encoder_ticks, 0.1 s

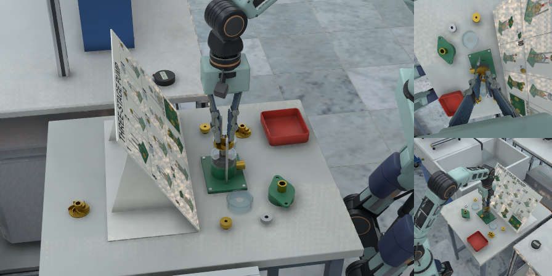R joints -7 33 22 89 -13 60 -71, 525 203 125, 0 0 -100, 97 23 0, 16. Torso joints 367. Base. Camera 462 1404 1059, 7 -78 -62, -100 -8 0
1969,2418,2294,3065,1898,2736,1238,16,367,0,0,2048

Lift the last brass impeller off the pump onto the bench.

1975,2388,2303,3031,1912,2801,1226,7,367,0,0,2048
